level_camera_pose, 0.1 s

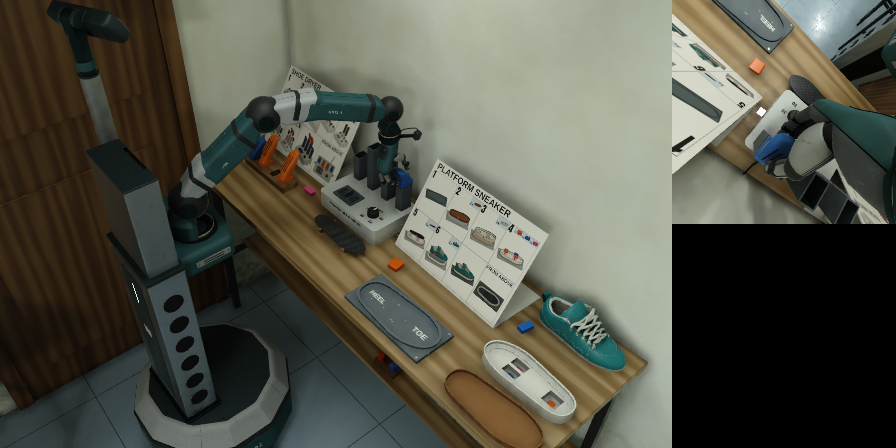R 171 1174 1580, 50 79 35, -64 61 -46, 39, tips 15 19 125, 22 72 126, 4 72 125. Base. Camera 1370, -1 66 76, 100 2 0
R543794645550579535436561454039t500500500i500500500m500500500 B500500500

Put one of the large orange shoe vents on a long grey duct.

R540789643550579535435561454051t500494500i499507500m500507500
